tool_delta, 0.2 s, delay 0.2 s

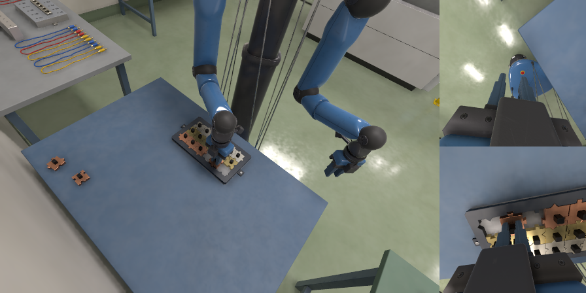R 81 747 460, 0 100 0, -75 0 66, 13. L 527 703 408, 0 100 0, -100 0 -4, 28. Base. Camera 791, 10 81 57, 99 -12 0

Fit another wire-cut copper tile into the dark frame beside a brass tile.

R500500509500500500487 L500500500 B500500500
